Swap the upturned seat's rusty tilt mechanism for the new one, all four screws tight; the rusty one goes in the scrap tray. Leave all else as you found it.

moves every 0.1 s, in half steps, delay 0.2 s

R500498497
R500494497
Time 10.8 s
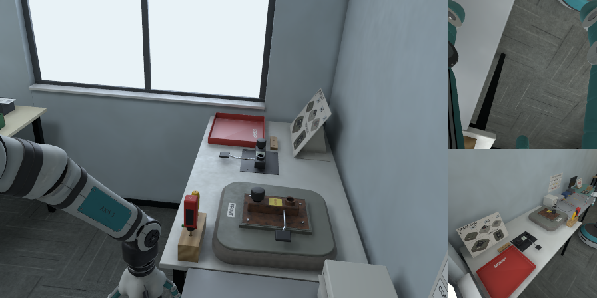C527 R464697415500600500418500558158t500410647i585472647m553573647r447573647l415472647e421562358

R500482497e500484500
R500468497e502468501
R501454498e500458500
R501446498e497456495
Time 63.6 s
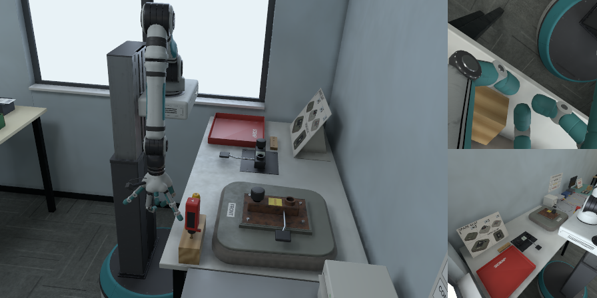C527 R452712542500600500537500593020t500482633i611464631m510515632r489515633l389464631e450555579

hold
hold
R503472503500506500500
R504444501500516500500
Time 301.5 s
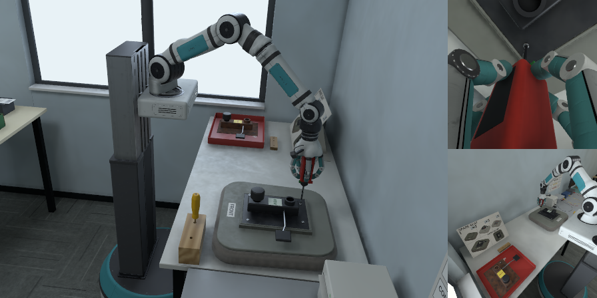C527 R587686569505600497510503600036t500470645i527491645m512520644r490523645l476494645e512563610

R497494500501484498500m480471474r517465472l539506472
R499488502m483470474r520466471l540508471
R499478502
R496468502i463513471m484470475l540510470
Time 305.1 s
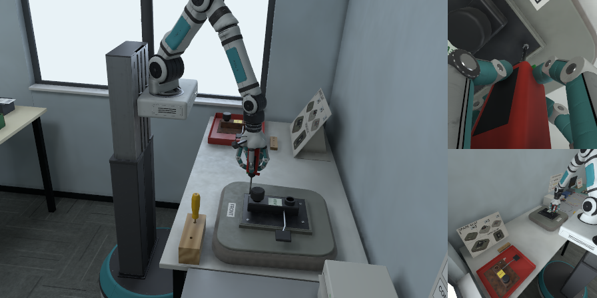C527 R538685579505600495516504599036t500470645i525495645m506522643r485520645l474492646e488539616

hold
R496518502
hold
hold
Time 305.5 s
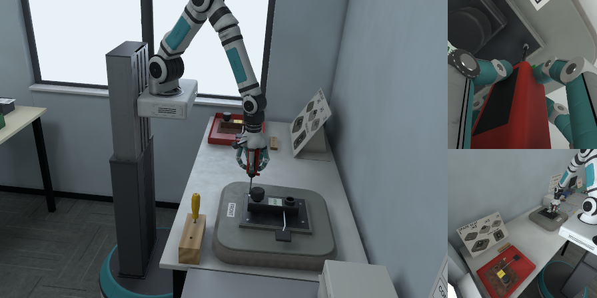C527 R538685579505600495516504599036t500470645i525495645m506522643r485521645l474492646e488539616

hold
hold
hold
R497516500
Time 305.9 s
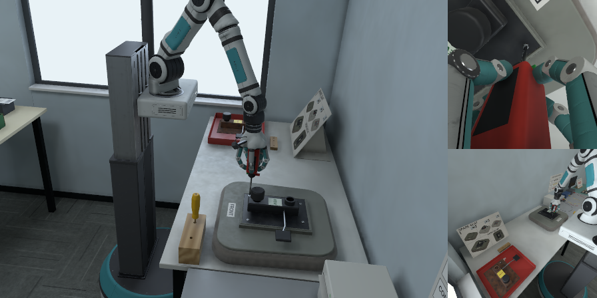C527 R538685579505600495516504599036t500470645i525495645m506522643r485521645l474492646e488539616

hold
R496516502
R496516502
hold
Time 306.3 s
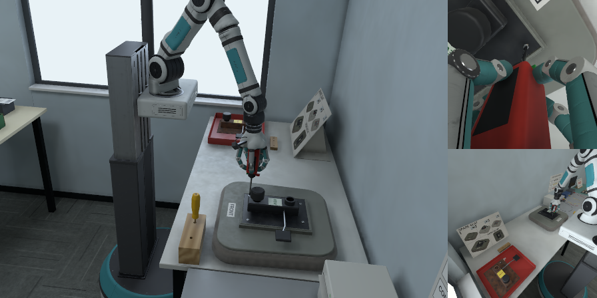C527 R538685579505600495516504599036t500470645i525495645m506522643r485521645l474492646e488539616

hold
R497514500
hold
hold
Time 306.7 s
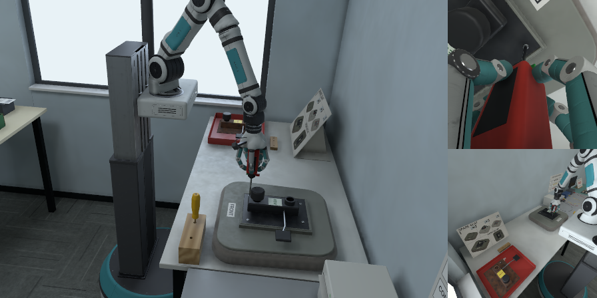C527 R538686579505600495516504599036t500470645i525493645m508522643r486521645l474493646e488539616

hold
hold
R494508500500490500500
R494504500500476500500
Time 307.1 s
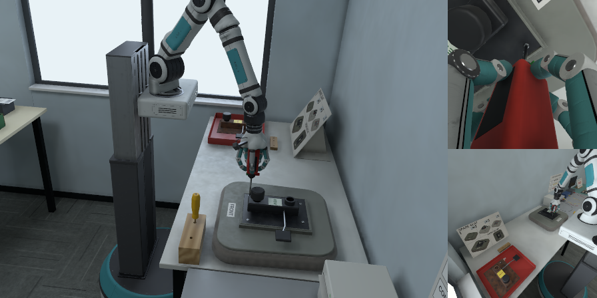C527 R538686579505600495514504599036t500470645i527490645m513520644r492523644l476496645e489539616

R494502500500470500500
R496500499501470498500
R496494499501480498500i459512471m482469474r519467472
R497488500
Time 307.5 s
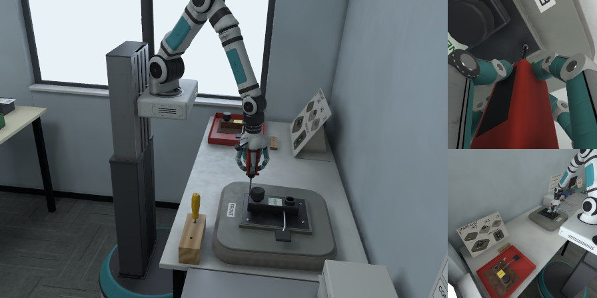C527 R538686579505600496499504600036t500470645i527492645m511521644r490522645l476495645e488539616

R500480500
R497472500i459511470m482468474l537511472
R491462495
R485454487
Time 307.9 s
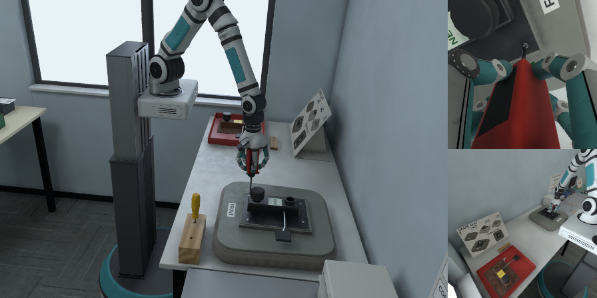C527 R538684579506600497491503600036t500470645i527491646m511521644r491522645l476495645e487538616

R467454464500502500500
R449460443
R437476428500502500500
R433490422500502500500
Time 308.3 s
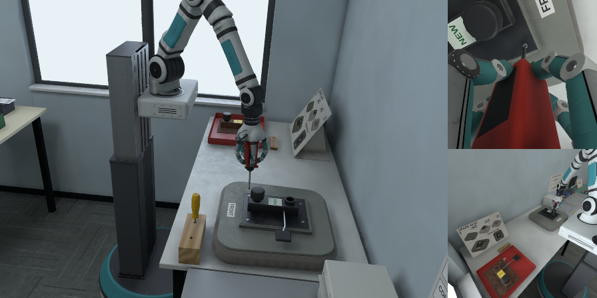C527 R534675575506600497491503600036t500470645i527491646m512521644r491523645l476495645e480534618

R431498420500504500500i458511470m483468474r520468472l536511472
R430504422499504502500
R431508423499504502500
R431512423500504500500
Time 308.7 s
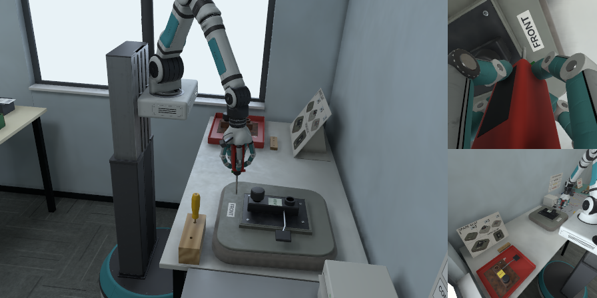C527 R520673559507600498493503600036t500470645i527491646m512520644r491523644l476496645e474534613

R431514423500504500500
R431518423499504502500
R432520426
R432522426497504500500
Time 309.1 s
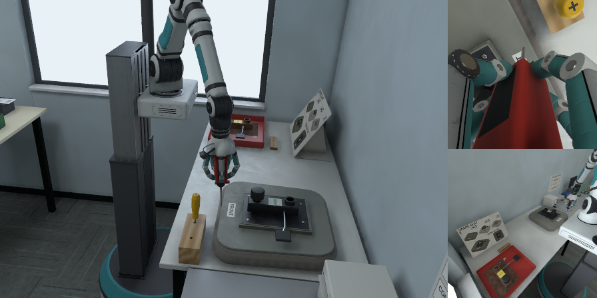C527 R506676542507600498496502600036t500470645i527490646m513520644r492523644l476496645e470537603

R433526427i458511469m482468473l535511473
R439528433
R453526447500502500500
R469522466
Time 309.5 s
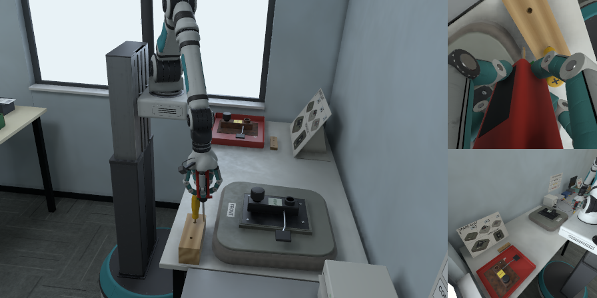C527 R492681525507600497498503600036t500470645i527490646m513520644r492523644l476496644e465544592

R483512486
hold
hold
hold
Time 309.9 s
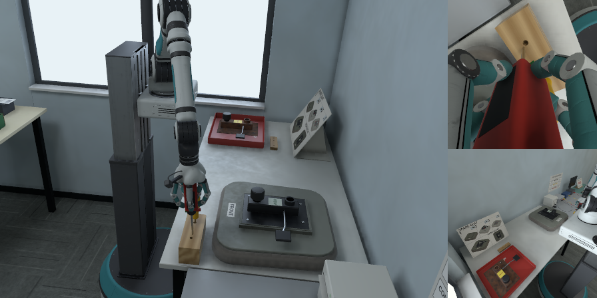C527 R484687517507600498499502600036t500470645i527490646m513520644r492523644l476496644e463549585

R504502501498506506500
R507508501498512509500
R509512502498512509500
R504514501498510506500
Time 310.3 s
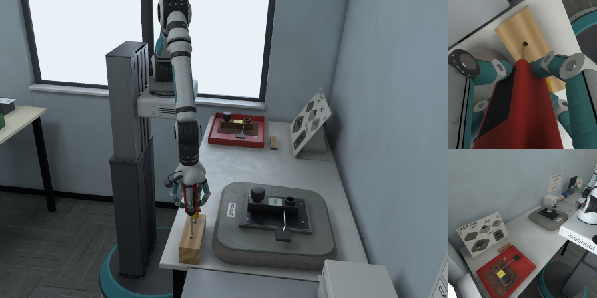C527 R484687517505600497501503600036t500470645i527490646m513520644r492523644l476496644e463549585

R500518503i457511468r518468473
R499520504
R499516502
R499512502
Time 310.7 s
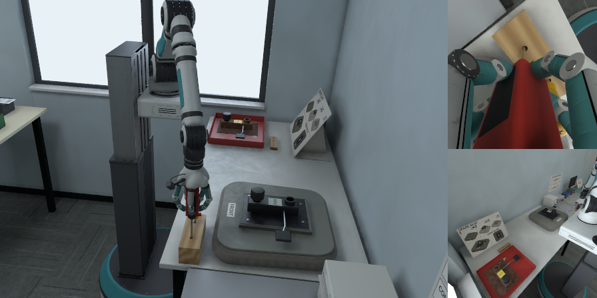C527 R485691517500600496508504600036t500470645i527490646m513520644r492523644l476496644e466552584

R499510502
R499506502
R499504502
R499504502
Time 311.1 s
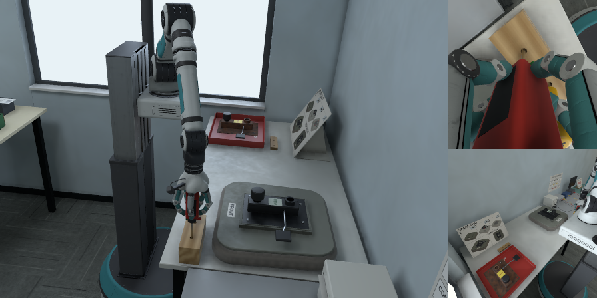C527 R485695517500600496508504600036t500470645i527490646m513520644r492523644l476496644e466554582

R499506502
R499506502
hold
hold
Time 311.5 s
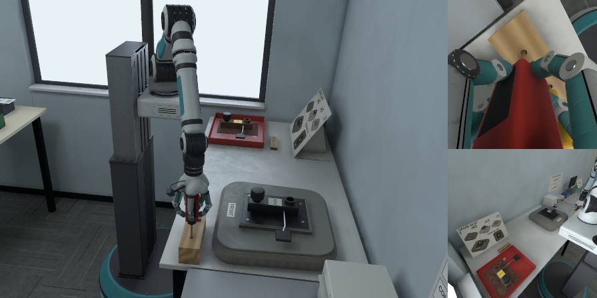C527 R485697517500600496508504600036t500470645i527490646m513520644r492523644l476496644e467555581

hold
R500502503499500502500
R500510503
R499514502
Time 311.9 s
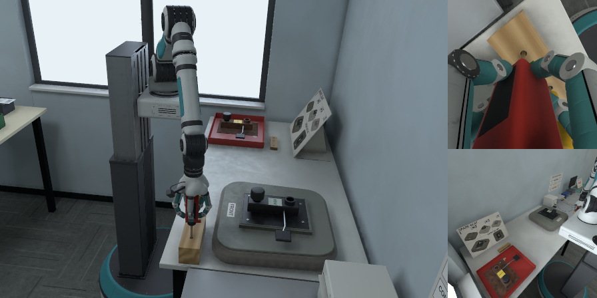C527 R485697517500600496508504600036t500470645i527490646m513520644r492523644l476496644e467555581

R499514502
R499516502
R500516503
R499514502
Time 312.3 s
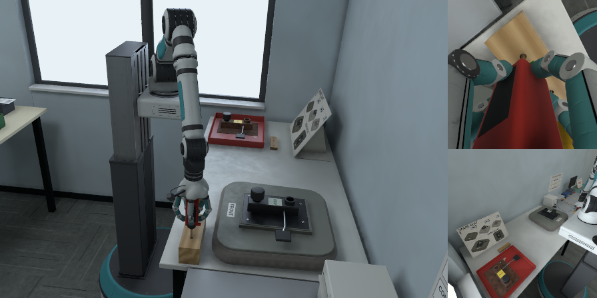C527 R485701517500600496508504600036t500470645i527490646m513520644r492523644l476496644e467557579

R499512502i457511467l534511474
R499508502
R500504503497500500500
R499500502
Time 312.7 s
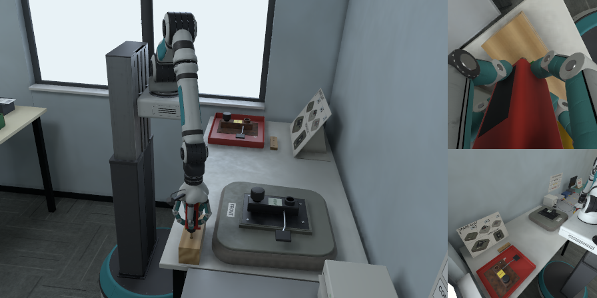C527 R485705517500600496508504600036t500470645i527490646m513520644r492523644l476496644e468560577

R499498502
hold
hold
R500498500500500500500t500516493i475506487m489482489r511482489l519506489
Rt500499500i499500500m500499500r500499500l501500500
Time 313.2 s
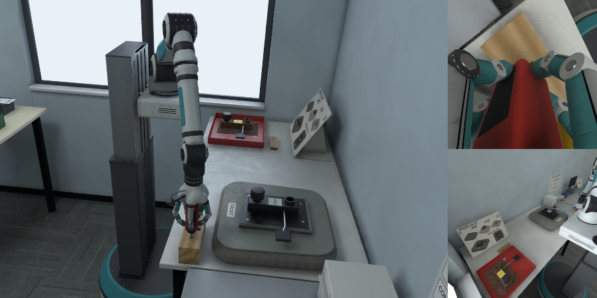C527 R485706517500600495508505600036t500470645i527490646m513520644r492523644l476496644e468560577

Ri500500501m500500501r500501500l499500500
Ri500500499m499500500
Rt500500499i499500499m499500499r500500499
Ri500500499m500500499l500500499
Rt500496500i504499500m503503500r497503500l496498500
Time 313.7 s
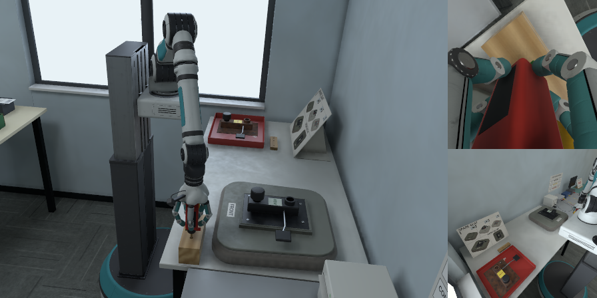C527 R485705517500600496508504600041t500468646i530489647m514522645r491525645l474496645e468561577

Rt500490501i509497500m508510501r489509501l487494501
Rt500488501i511497500m511514501r485513501l485492501
Rt500493500i508498500m508509501r487507501l489494501
Rt500498500i504500500r493502501l495496501
Rt500501500
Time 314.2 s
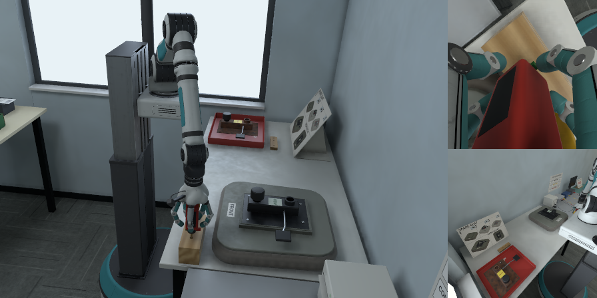C527 R485706517500600496508504600060t500459646i537487647m521530646r483532645l464491646e468561577

R500484503
R499458502
R497428503
R497402503
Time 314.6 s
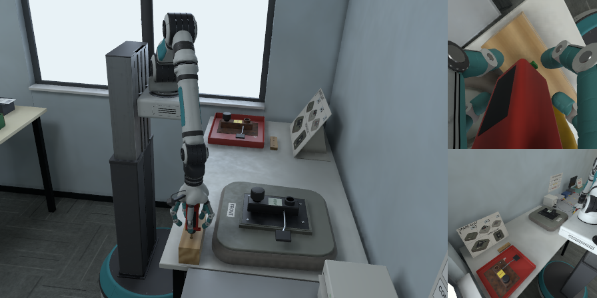C527 R486705517500600496508504600069t500457646i541487647m525534646r476535646l459487647e468560577

R499392504
R500396506
R501412524
R499430554
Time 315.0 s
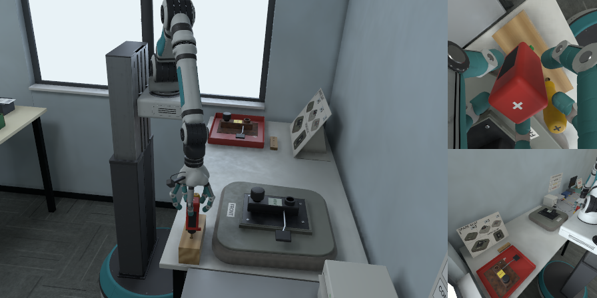C527 R485686517500600495508505600069t500458646i541487647m525534646r476535646l459487647e465549587

R498450585
R497464605
R497476605
R498480592
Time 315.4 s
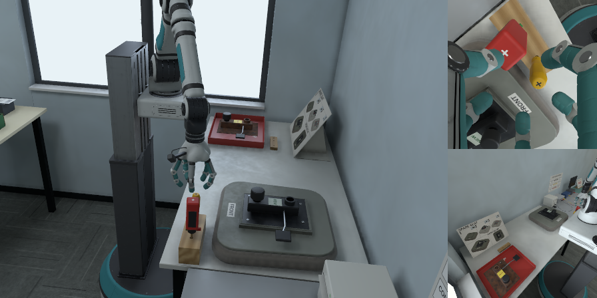C527 R485671527500600495508505600069t500457646i541487647m525534646r476535646l459487647e462537600

R498486564
R498492530
hold
hold
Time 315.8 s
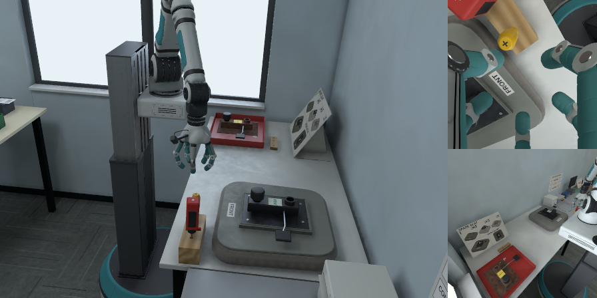C527 R485666546500600495508505600069t500458646i541487647m525534646r476535646l459487647e460530615

hold
hold
hold
hold
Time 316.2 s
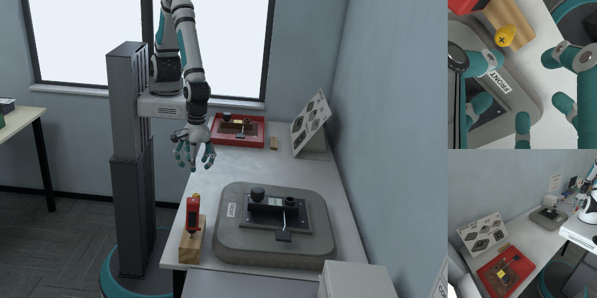C527 R485666547500600495508505600069t500458646i541487647m525534646r476535646l459487647e459530615

hold
hold
hold
hold
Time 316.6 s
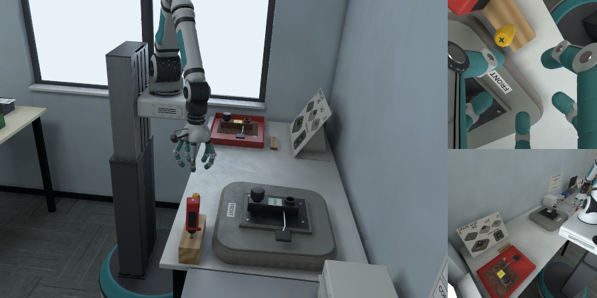C527 R485666547500600496508504600069t500458646i541487647m525534646r476535646l459487647e460530615

hold
hold
hold
hold
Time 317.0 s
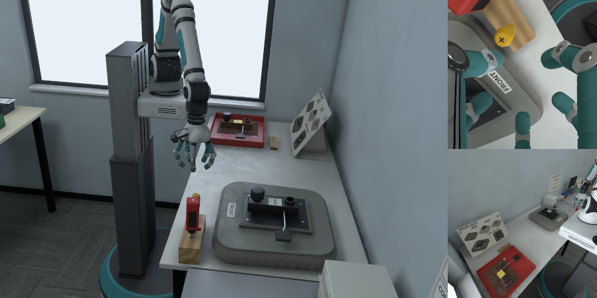C527 R485666547500600496508504600069t500458646i541487647m525534646r476535646l459487647e460530615

done
